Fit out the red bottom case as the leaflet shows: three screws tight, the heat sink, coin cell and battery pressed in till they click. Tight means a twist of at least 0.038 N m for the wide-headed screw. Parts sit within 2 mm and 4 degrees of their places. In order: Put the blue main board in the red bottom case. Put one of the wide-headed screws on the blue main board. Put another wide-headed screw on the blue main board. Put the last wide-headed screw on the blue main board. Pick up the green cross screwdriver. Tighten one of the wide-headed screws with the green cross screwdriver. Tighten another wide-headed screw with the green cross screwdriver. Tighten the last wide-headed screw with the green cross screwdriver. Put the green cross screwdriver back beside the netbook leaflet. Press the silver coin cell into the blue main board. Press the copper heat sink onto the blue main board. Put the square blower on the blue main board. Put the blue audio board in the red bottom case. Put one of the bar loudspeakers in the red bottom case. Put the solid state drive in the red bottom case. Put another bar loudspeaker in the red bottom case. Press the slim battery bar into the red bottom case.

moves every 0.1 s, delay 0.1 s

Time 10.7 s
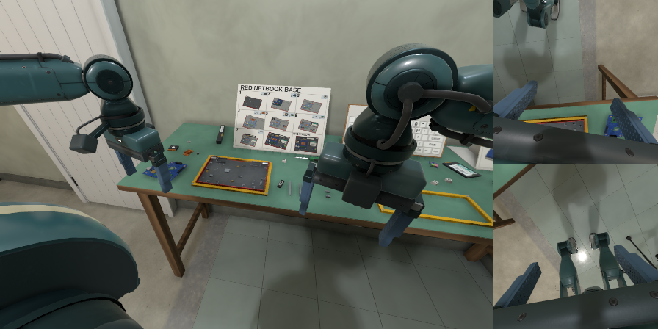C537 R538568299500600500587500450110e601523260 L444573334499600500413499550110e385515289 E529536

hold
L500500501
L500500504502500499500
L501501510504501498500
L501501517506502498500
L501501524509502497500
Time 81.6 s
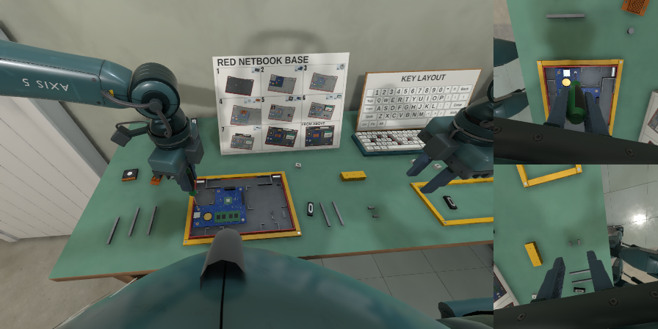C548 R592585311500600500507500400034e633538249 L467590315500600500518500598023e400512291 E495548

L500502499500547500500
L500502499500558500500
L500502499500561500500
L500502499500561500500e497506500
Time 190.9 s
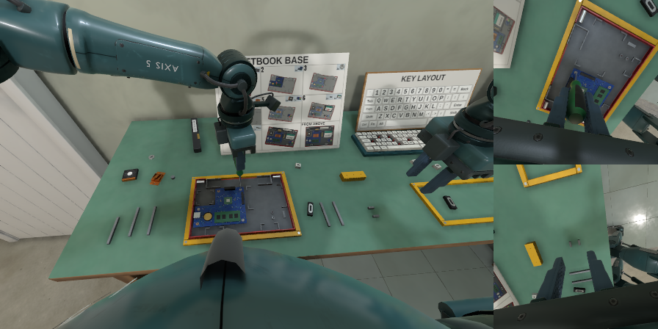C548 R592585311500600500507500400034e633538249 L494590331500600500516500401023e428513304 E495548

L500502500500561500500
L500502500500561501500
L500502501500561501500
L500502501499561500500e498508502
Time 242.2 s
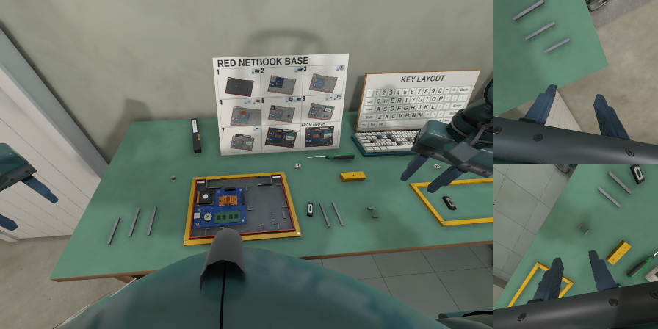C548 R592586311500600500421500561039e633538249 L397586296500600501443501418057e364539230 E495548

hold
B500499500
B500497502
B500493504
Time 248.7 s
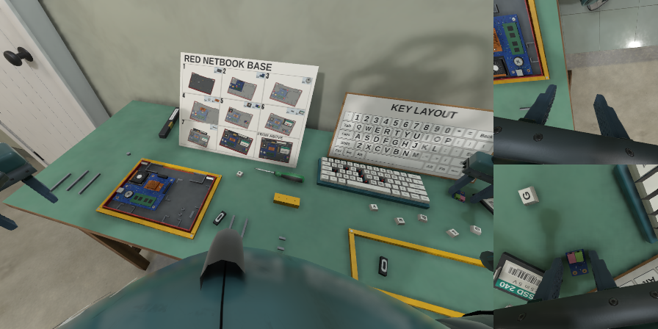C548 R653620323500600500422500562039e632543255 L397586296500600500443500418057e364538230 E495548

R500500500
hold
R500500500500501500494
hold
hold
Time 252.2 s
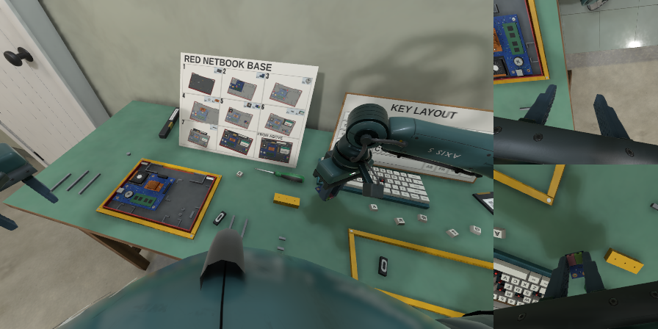C548 R549608318500600500408500461021e616553286 L397587296500600500443500418057e364538230 E495548

R438499496500482501500
R438500496500482500500
R438500496500481500500
R438500496500481501500
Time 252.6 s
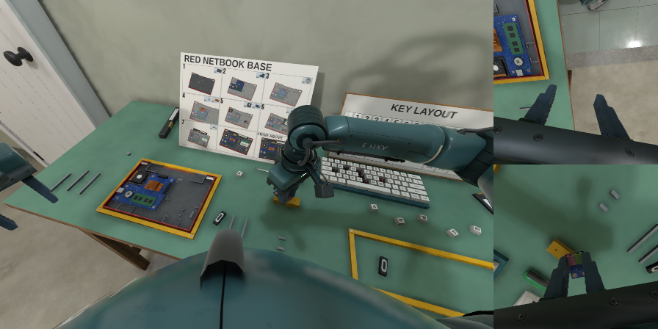C548 R522608316501600500422500437021e595557304 L397586296500600500443500418057e364538230 E495548

R438499496500482501500
R438500495500482500500
R438500495500482500500
R438499496501481501500
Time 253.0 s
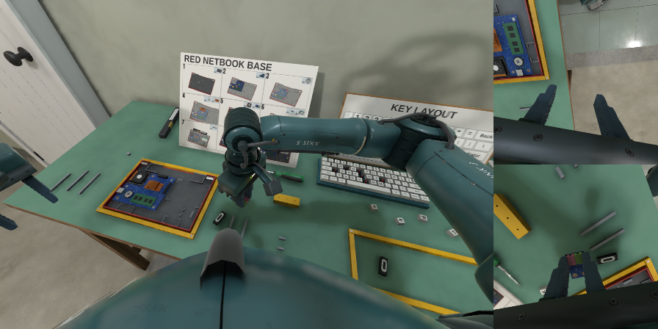C548 R495608315501600499442500418021e569558313 L397586296500600500443500418057e364538230 E495548

R440500496501482501500
R447504497500484501500
R457509498500487501500
R474514499500492501500
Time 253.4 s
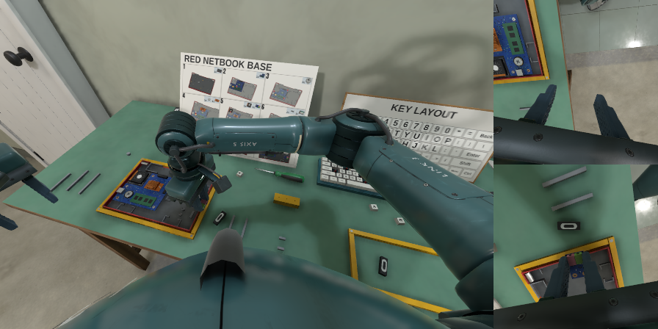C548 R470609313501600500466500406021e544557314 L397587296500600500443500418057e364538230 E495548

R489517500
R497512501
R500504501
hold
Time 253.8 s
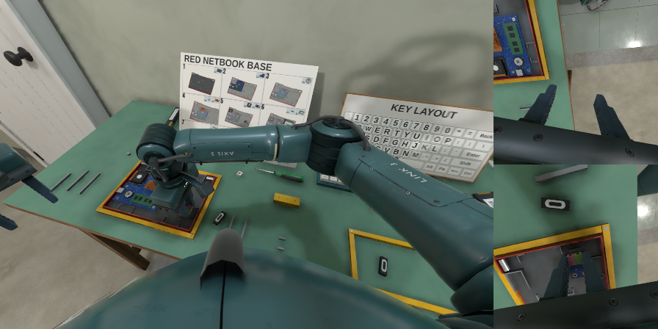C548 R462614313500600500473500404021e537559312 L397587296500600500443500418057e364538230 E495548

hold
R502505500
R503509499
R502507499
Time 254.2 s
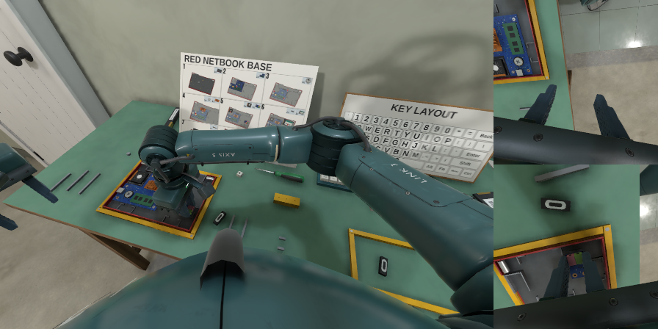C548 R463616313500600500473500404021e537559312 L397587296500600500443500418057e364538230 E495548

R500502500500501500500
hold
R500500500
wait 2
R499501499
R499503499
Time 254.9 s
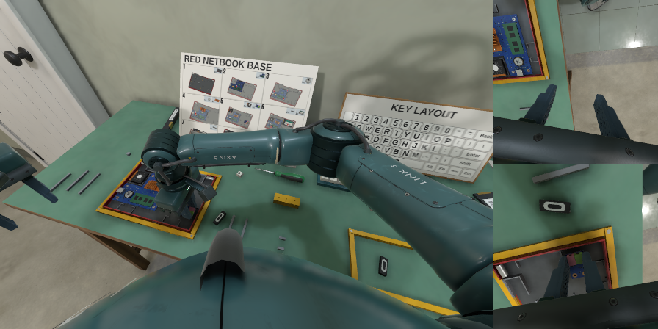C548 R463617313500600500472500404021e538560312 L397587296500600500443500418057e364538230 E495548

R500504500500499499500
R500504500
R500505500500500500500
R500505500
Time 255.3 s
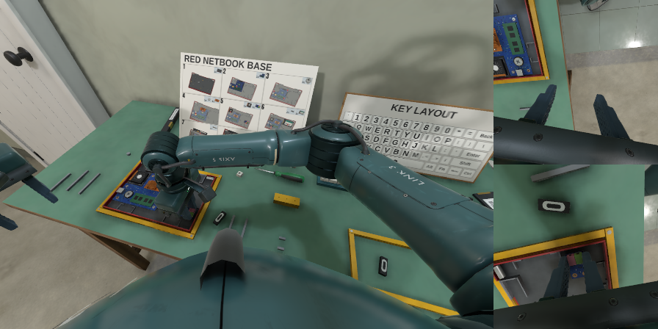C548 R463618313501600500473500404021e537560312 L397587296500600500443500418057e364538230 E495548

R501505501
R500500500
hold
hold
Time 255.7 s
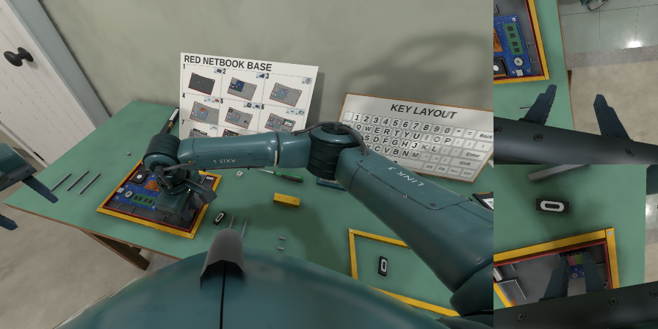C548 R463619313501600500472500404021e537561312 L397587296500600500443500418057e364538230 E495548

hold
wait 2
R500500501500500500510
R500500501500500500505
hold
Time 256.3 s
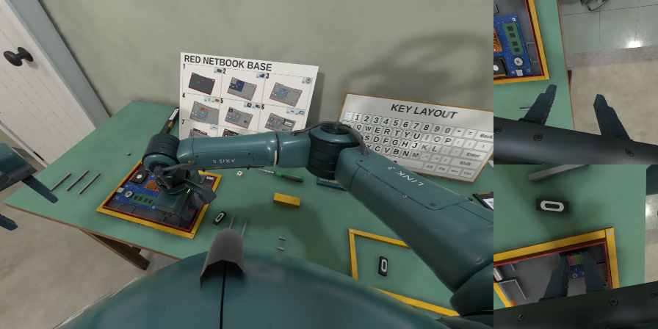C548 R463619313501600500472500404022e537561312 L397587296500600500443500418057e364538230 E495548

hold
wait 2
R500490500
R501479499 L501500500
R503468499 L509502501
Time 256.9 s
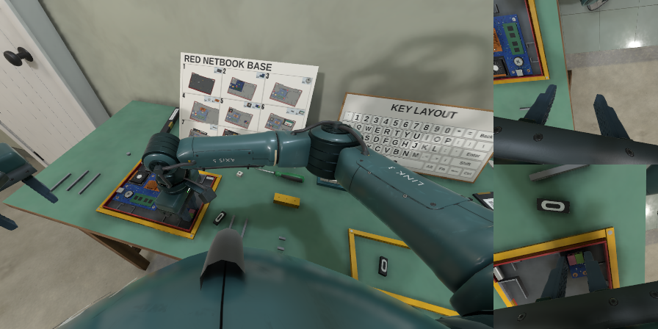C549 R463618313501600500472500404026e537560312 L397587296500600500443500418057e364538230 E495548

R508463500500502500500 L519504503
R526470502500514500500 L532506505
R545483503500528500540 L544508507
R557494504500535500540 L553510508
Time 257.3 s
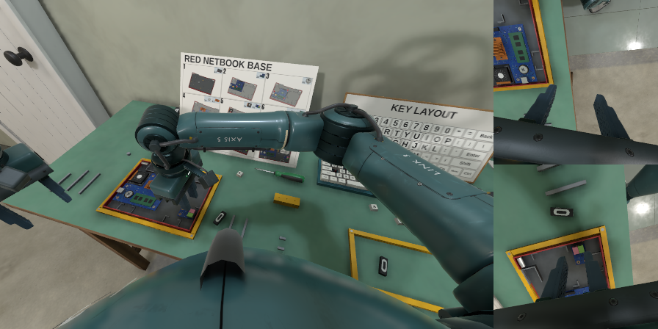C548 R468604313501600500464500407026e543554315 L405588297500600500443500418057e364536235 E495548

R561499504500537500540 L557510508e511478551
R563501503499537499540 L558511508e517478556
R563501503499537500539 L558510509e523482558
R563501504499537500500 L558511508e529486558
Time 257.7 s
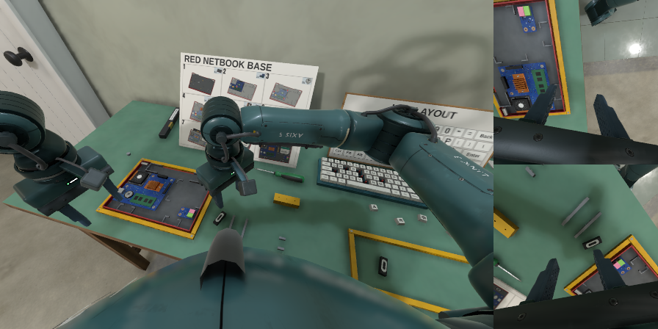C548 R493602314500600500422500438057e568556314 L428593301499600500443500418057e369527257 E495548

R563501503499537499500 L558511508e536489557
R563501503500537499500 L558511508500500499500e541493554
R563501503500537500500 L558510509e545499550
R562501504500537500500 L558510508e548502545
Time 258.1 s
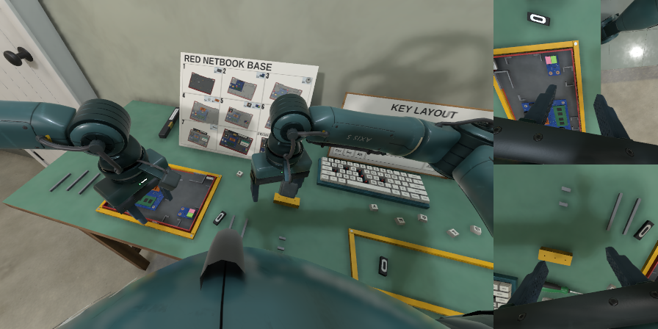C548 R520602315500600500401500488087e594557305 L453597304499600500443499418057e385522282 E495548

R562501503499537500500 L555511508e548503538
R562500503499536500500 L546514507e542506529
R562500503500536499500 L535516506e531508520
R561500504500536499500 L519517504501500499500
